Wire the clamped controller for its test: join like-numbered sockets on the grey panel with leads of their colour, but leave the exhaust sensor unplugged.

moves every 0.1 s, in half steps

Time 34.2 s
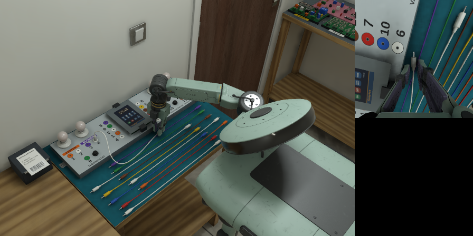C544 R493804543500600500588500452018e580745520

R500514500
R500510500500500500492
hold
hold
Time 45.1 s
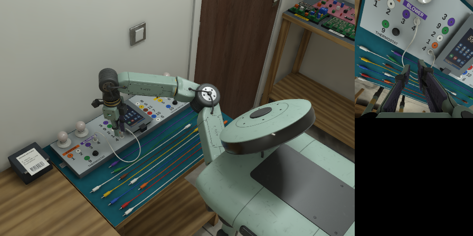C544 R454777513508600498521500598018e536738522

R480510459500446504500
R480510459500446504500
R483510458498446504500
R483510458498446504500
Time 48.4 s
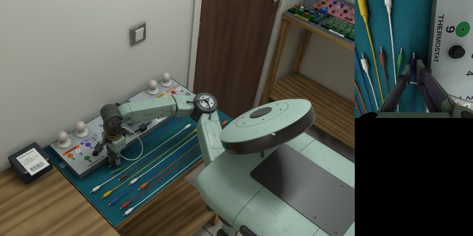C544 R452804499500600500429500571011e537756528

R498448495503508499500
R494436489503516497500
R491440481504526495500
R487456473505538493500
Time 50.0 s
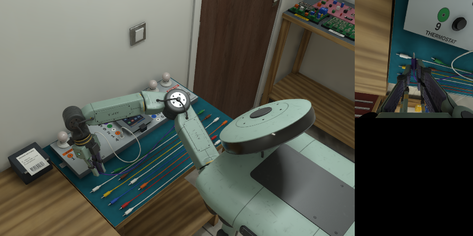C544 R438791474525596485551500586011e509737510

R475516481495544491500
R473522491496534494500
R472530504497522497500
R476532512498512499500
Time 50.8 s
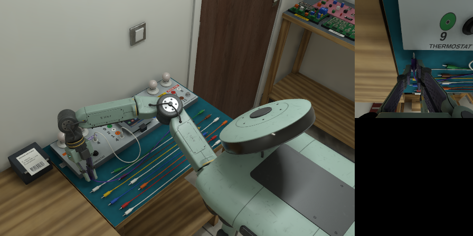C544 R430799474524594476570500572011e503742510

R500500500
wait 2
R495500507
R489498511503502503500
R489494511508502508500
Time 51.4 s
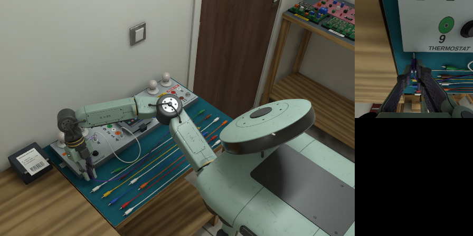C544 R429799476523594477570500571011e503742509

R492488508514500512500e511492505
R493484506516500518500e515500511
R490486509518500518497e517502511
R489490511518500518507e515504511
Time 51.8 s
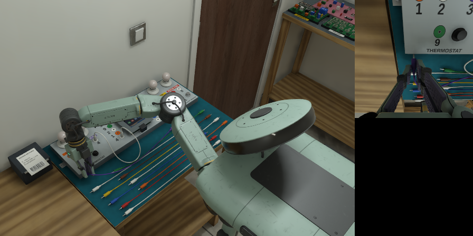C544 R428797477514598486570500571012e506741511

R489492511516500518500e516498509
R491494511515500517500e514496508
R492496510514500514500e510500506
R493498506511500511500e506506507
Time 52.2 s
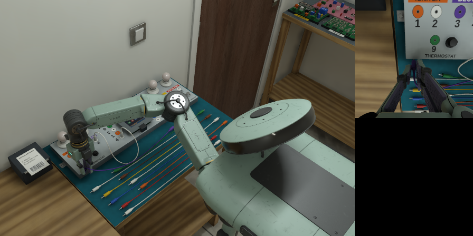C544 R426795479502600498570500571012e509741513

R496498505508500508490e502508505
R499486502
R500470500
R501442498
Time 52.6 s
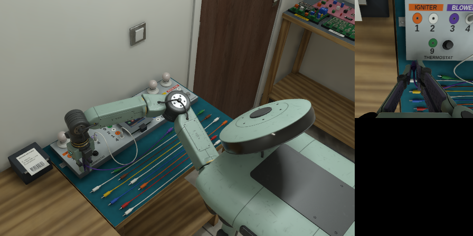C544 R425792480497600503570500571011e509741513

R499420502
R497416518499500497500
R495428539495500496500
R493454569492500492500
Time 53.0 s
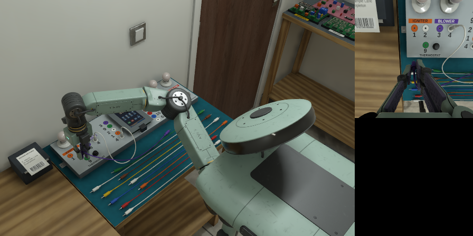C544 R424775484499600501570500571011e509735510

R492480592493500491500
R489498604491500490500
R490508602491500490500
R492524592493500491500
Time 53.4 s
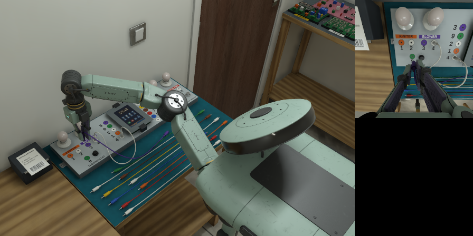C544 R423773504506600493570501571011e505738509

R493540575495500491500
R496554546
R496560524
R498548510500500500500
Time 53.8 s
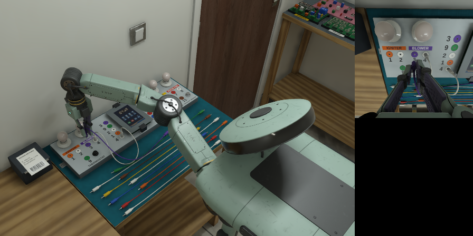C544 R422783516510599491570500571011e502745510

R499530502
R500514500
R500506500
hold
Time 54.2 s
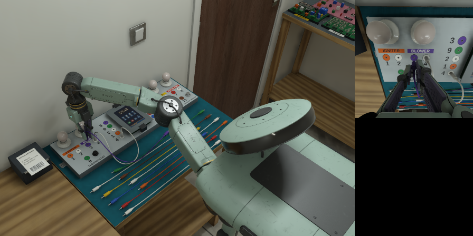C544 R421787516510599490570500571011e503747511

hold
hold
R500508500
R500516500502500501500
R501520503
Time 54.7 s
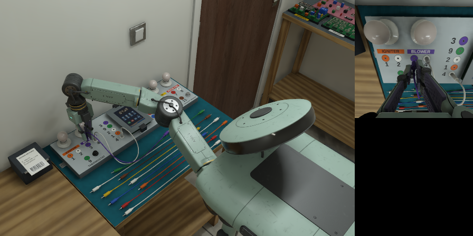C544 R421789516510599491570500571011e503747512

R501516503
R500514500
R500510500
R500510500
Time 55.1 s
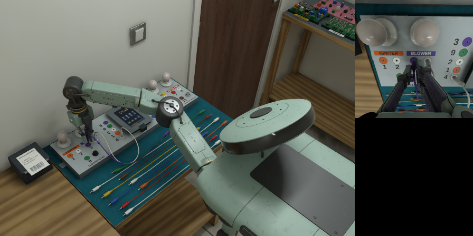C544 R421792516510599491570500571011e504749513

R500510500
R500514500
R500520500
R500530500500500500500
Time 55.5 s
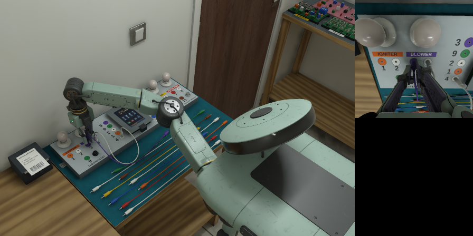C544 R421794516509599491570500571011e504750513

R500534500
R500534500
R500524500
R500512500
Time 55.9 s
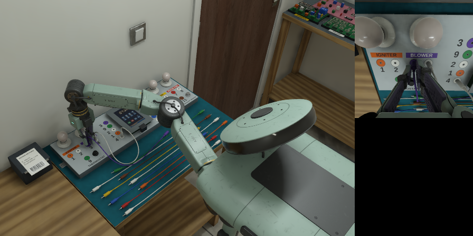C544 R422796516509599492570500571011e505750514

R500502500
R500498500
R500496500
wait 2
R500496500500500500510
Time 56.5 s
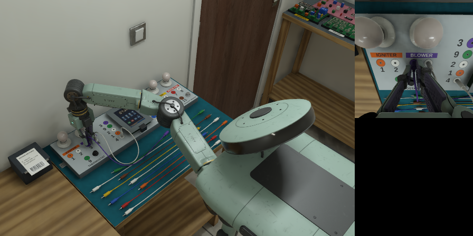C544 R421796516509599491570500571011e505750514

R500496500500500500507
hold
hold
R500490500
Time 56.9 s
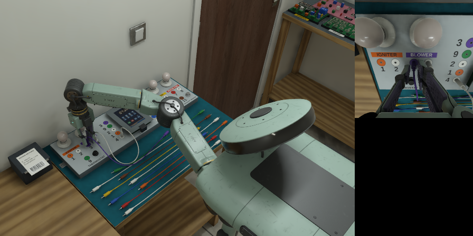C544 R421795516509599491570500571018e505750514

R500472500
R503450497
R508432490
R525426491500506500500
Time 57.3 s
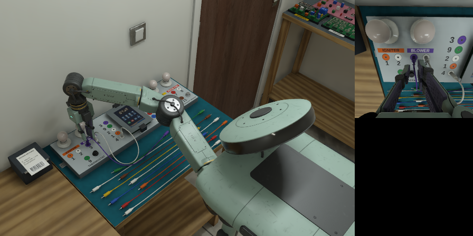C544 R422785516509599491570500571018e504745512

R552430495502518501500
R577456508502532501500
R592486523501544503500
R600506535503552503500
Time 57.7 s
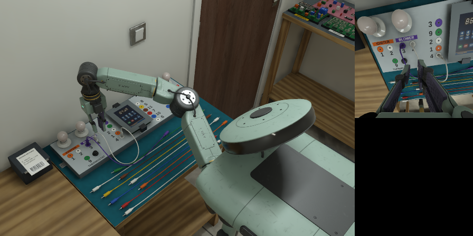C544 R437775517506599491584500555018e520738517

R605512539504554502500
R604512537504554502500
R604512537504554500500e614496513
R601510538503554499500e607496503
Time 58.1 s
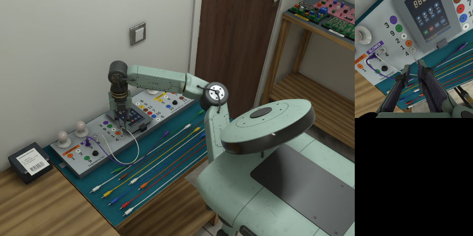C544 R460778525501600494599500517018e547736522

R601512538503554499500e604496495
R603512538503554499500e600516498
R603512538505552498500e596520494
R599518539505552498500
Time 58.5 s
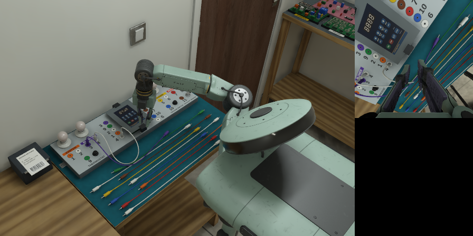C544 R482780533499600497597500477018e570738521

R593526537503550497500
R581542529502542496500
R556560521501528498500
R530560512501516498500
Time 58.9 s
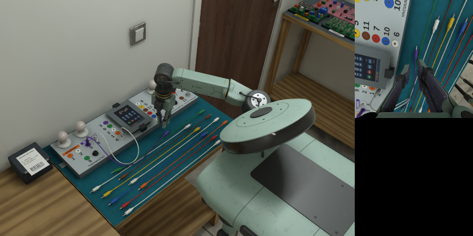C544 R498789539500600499586500449018e585740517

R513548505
R502528501
R500512500
hold
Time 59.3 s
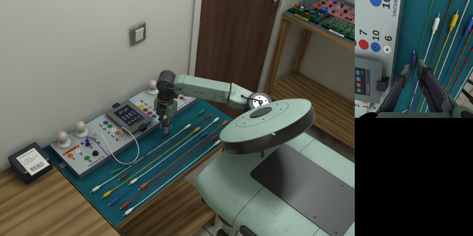C544 R500796540500600500584500446018e587743517

R500500500
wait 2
R500512500
R500524500
R500534500500502500500
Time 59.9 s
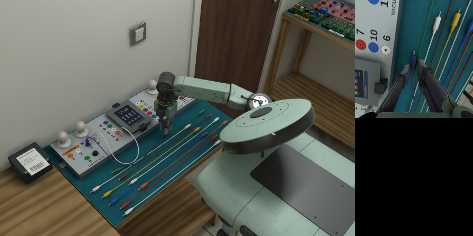C544 R500799540500600500584499446018e587744517

R501534498
R501530498
R500522500
R500514500
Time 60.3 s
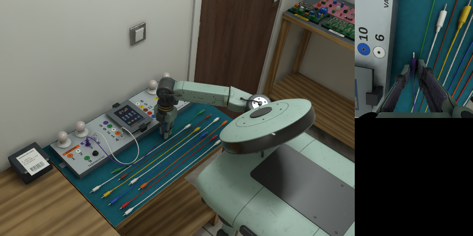C544 R500805540500600500584500446018e588746518

R500508500500500500492
R500504500
hold
hold
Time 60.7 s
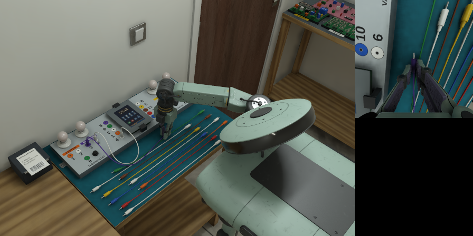C544 R500806540500600500584500446012e588746518

R500498500
R500484500
R500468500500498500500
R499446497499492502500e498488495
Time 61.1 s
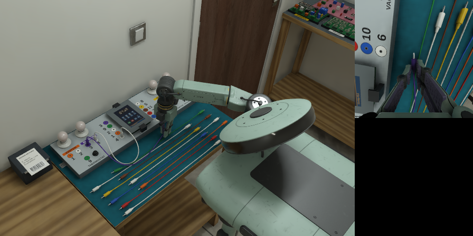C544 R500801540500600500585500447011e587745518

R496432494497484503500e495486496
R494438489494474504500e491492501
R491450485492462503500
R489472485488454504500
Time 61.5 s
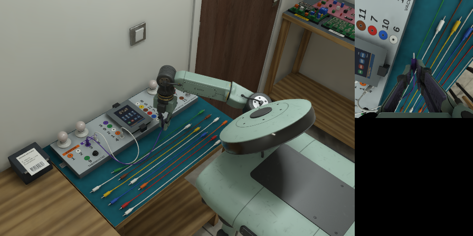C544 R499790538498600496593500463011e586743518

R487484484486450503500
R488492482487448501500
R488494482487446501500
R487494484487448501500
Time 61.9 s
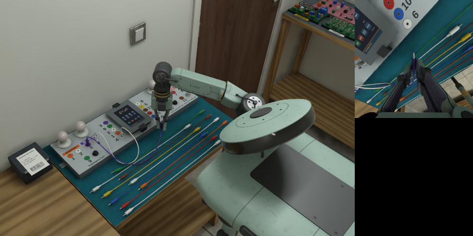C544 R496787534501599484600500506011e581748521

R488494482486448498500e466490508
R486494481486448496500e463484506
R485494483489448495500e457494510
R485496485487446495500e454486507
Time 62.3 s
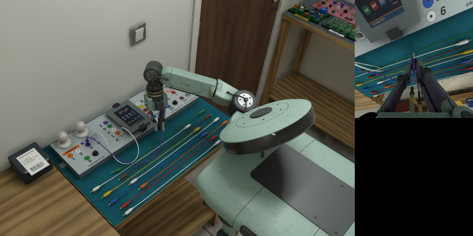C544 R493786530510597477592500540011e573746523

R483500489488450493500e451482503
R479508493492456494500e449494507
R476518501493464495500e454496507
R476528510495478496500e462490502
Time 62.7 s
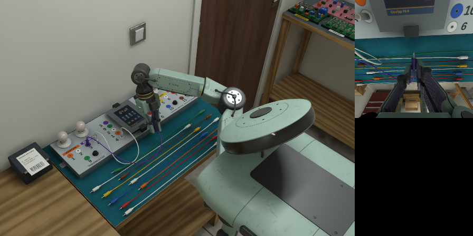C544 R489787529522594475574500567011e563744525

R479530515499488497500
R483526515
R489516511
R495508507
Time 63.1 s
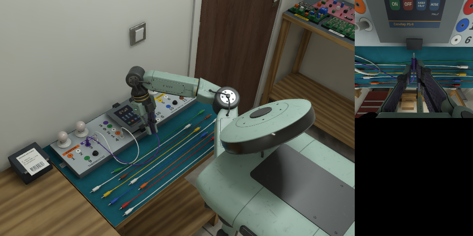C544 R485793532525594476570500571011e558745525

hold
hold
hold
hold
R493500506502500501500
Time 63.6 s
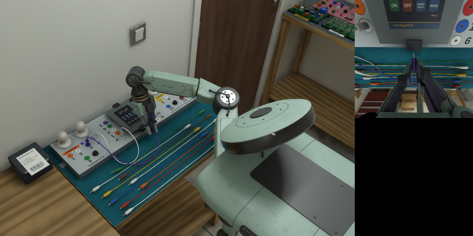C544 R485793532524594476570500571011e558745525

R487498510505500504500
R490494509512500514500
R495488507519500521500
R492486508524500525497
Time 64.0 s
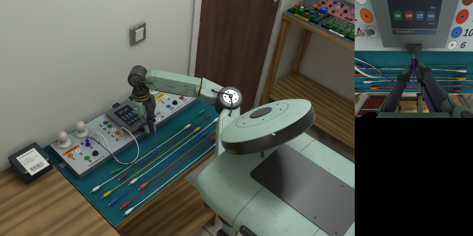C544 R483792534516597484570500571012e561744525

R490488509526500526500
R492490510526500526500
R492492510525500528500
R492494508524500525500
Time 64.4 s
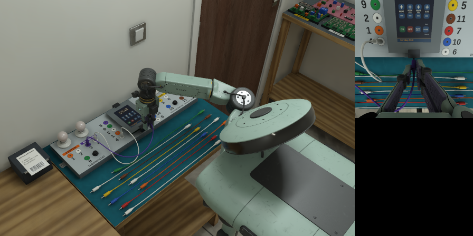C544 R482790535497600504570500571012e572742522

R492496508519500521500
R493498506513500516500
R496498505509500510494
R497486501507500505494e507512503
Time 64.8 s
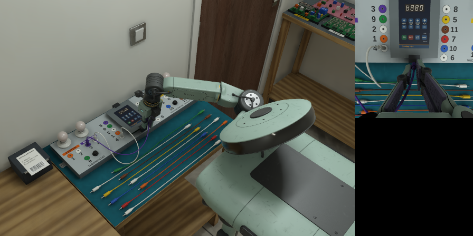C544 R480789537485598515570500571011e579742520

R500468500504500502494e496518509
R496442500e485498505
R485424505498500499500
R454438511497496497500
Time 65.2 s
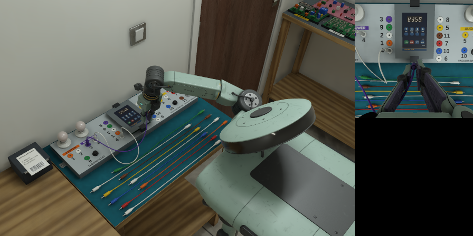C544 R479778537484597516570500571011e576742521

R422464520497494497500
R400488526497494497500
R395498528497494497500
R395502528497492497500
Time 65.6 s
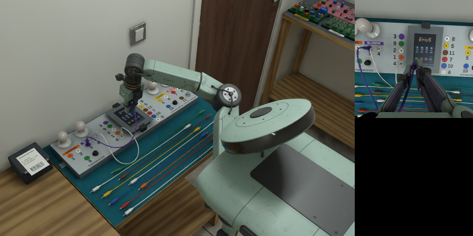C544 R460773542487598511567500574011e553739523

R396508526497492497500
R406522524499494497500
R422536520499496497500
R446552515501496498500
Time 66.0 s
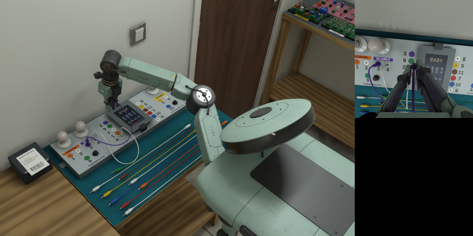C544 R440776547490599508563500577011e531741522

R470562509
R490554504
R497536501
R500516500
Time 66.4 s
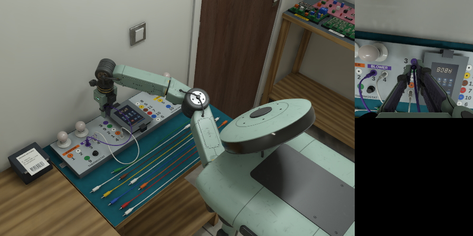C544 R436787548490599509562500578011e528746523

hold
R500502500
hold
hold
R502508501
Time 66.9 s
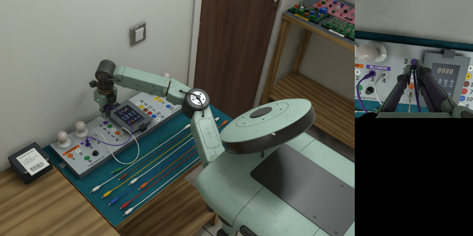C544 R436788548490599509562500578011e528747523

R502518501
R501520503
R499516502
R500512500
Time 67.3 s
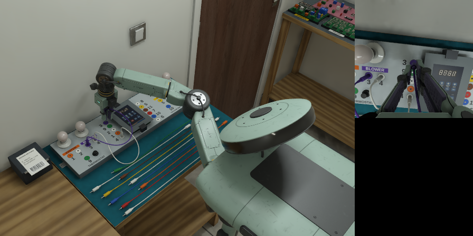C544 R436792549490599509562500578011e529748524

R501510498
R500510500
R500510500
R500514500
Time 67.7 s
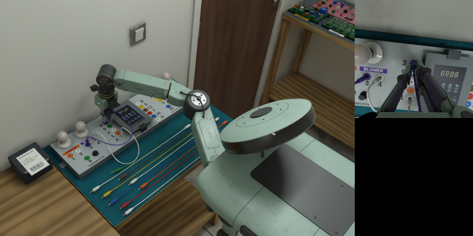C544 R436794548490599509562500578011e529749524

R500520500
R500528500
R500534500
R499532502
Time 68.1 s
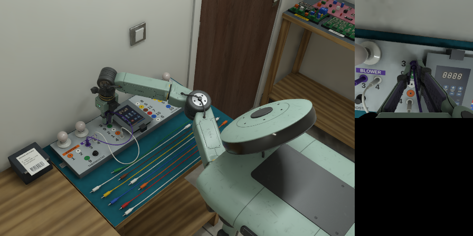C544 R436796548488599510563500578011e530750525

hold
R499512502
R499500502
R500496500
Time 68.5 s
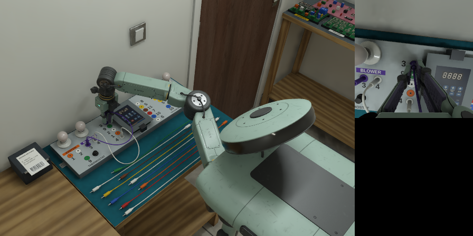C544 R436796549489599509562500578011e530750525

hold
R500494500
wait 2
R500494500500500500510
R500494500500500500507
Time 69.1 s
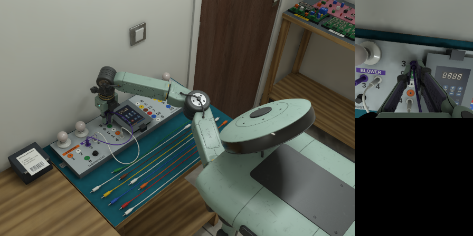C544 R436796549490599508562500578013e530750525

hold
hold
R500492500
R500474500
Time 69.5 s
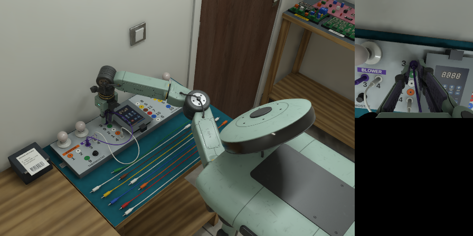C544 R436795549490599508562500578018e529750525

R503450497
R508430490
R517424475500492500500
R523432449499480497500
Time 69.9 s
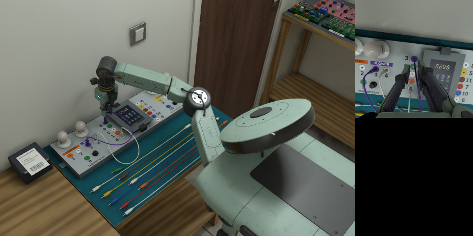C544 R438781546489599508560500580018e530743522

R525458430497466497500
R520486415498452495500
R517508407496444494500
R515514407497444492500
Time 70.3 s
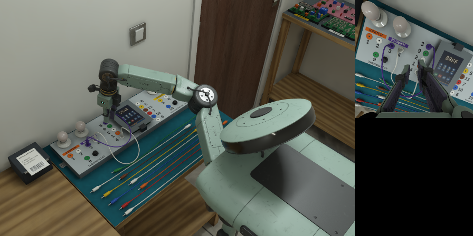C544 R442776529490599504532499595018e535741523

R515514407497442492500e500518506
R513514406499442493500
R513514406499442493500
R513514406499442493500
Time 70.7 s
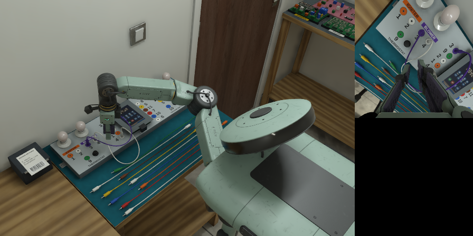C544 R445779511494600501496499600018e534743523

R513518406499442493500
R513528412500446494500
R510544424500454494500
R507562447502468496500
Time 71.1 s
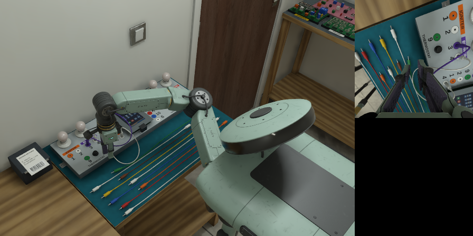C544 R448785490499600500452499588018e529746523

R503562471499482497500
R501548487498492499500
R502528496
R500514500
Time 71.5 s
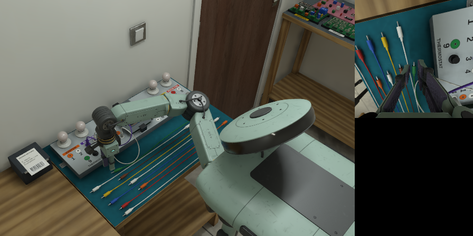C544 R449796486500600500445500583018e528751525

hold
hold
hold
R502510501
R506522502500498500500
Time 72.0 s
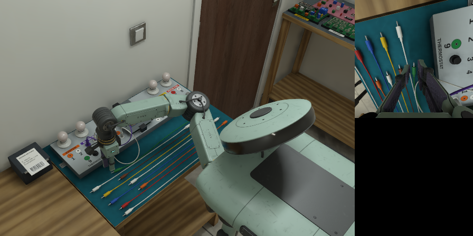C544 R449797486500600500445500584018e528752525

R507532505
R508536508
R511532509
R519524512
